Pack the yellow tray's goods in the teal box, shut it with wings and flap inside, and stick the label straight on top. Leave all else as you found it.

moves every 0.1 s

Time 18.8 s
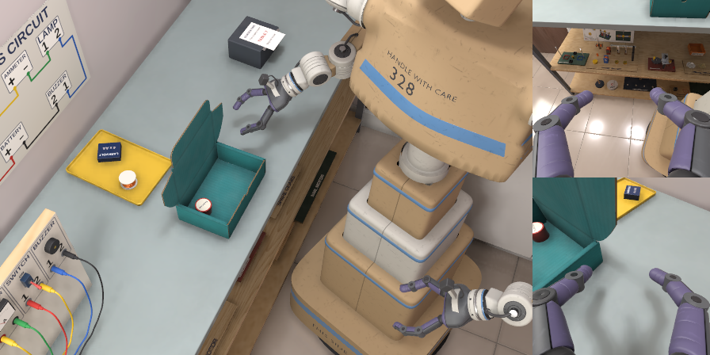C555 R479826527420556481477500597070t500456646i500543646e574774579 L568817388420556522526500596070t500543646i500457646e671779398

R466505532501502497500
R457505524501501496500
R451504518501500496500
R450502510501501496500
R450501502501501496500
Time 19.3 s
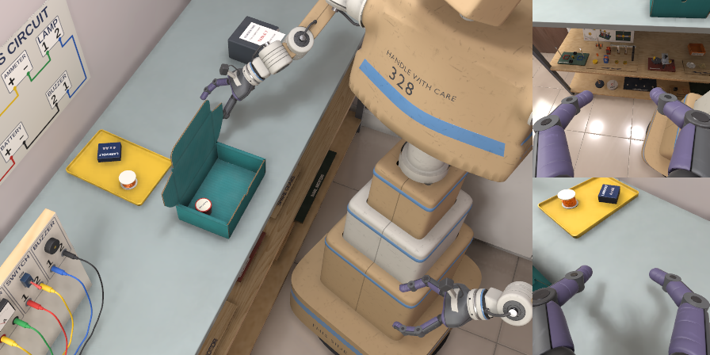C555 R454829537423562483478500598070t500456646i500543646e547771592 L567817388420556522526500596070t500543646i500457646e671779398

R451500493501501496500e441500499
R451499486501502495500e442503491
R450498481501502495500e450512479
R452498480501502496500e464524466
R451497478501502496500e469530454
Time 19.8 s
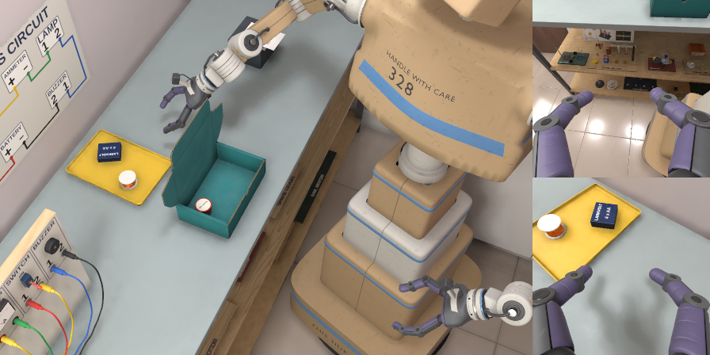C555 R429829530427567486481500598070t500456646i500543646e520777584 L567817388420556522526500596070t500543646i500457646e671780398

R452498476500502495500e467526449
R453498476500501495500e462514450
R452498476501501496500
R452498476501501496500
R456497478500501496500
